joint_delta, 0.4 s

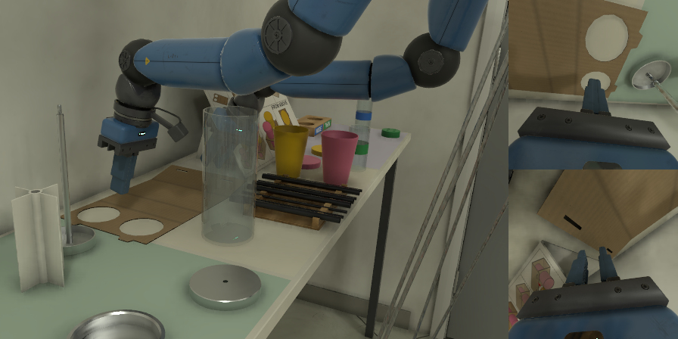R joints -9 7 79 -6 -55 43, 590 -158 49, 52 -1 -85, 45 85 27, 24. L joints -14 25 60 -7 -75 14, 615 112 61, 21 7 -98, 2 100 7, 0. Torso joints 789. Base. Camera 30 747 362, 43 -85 -30, -89 -46 4

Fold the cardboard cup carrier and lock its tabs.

R495512437486545520500 L526491509410486477501 B500500500
